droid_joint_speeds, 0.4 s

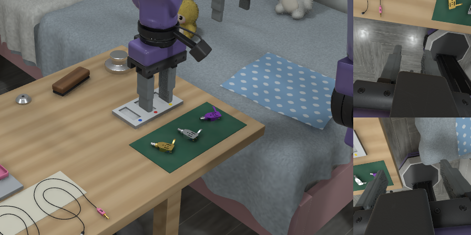R joints 118 4 67 61 91 105 -162, 563 6 198, 0 0 -100, 0 -100 0, 94. L joints 170 -6 -40 113 33 -74 -27, 368 452 228, 0 0 -100, -4 -100 0, 37. Torso joints 628. Camera -255 1076 821, 55 -60 -58, -71 -70 5

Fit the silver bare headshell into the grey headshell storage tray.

[0.00, 0.00, 0.00, 0.00, 0.00, 0.00, 0.00, 0.00, -0.01, -0.21, 0.52, 0.23, 0.11, 0.28, -0.75, 0.79, 0.001]
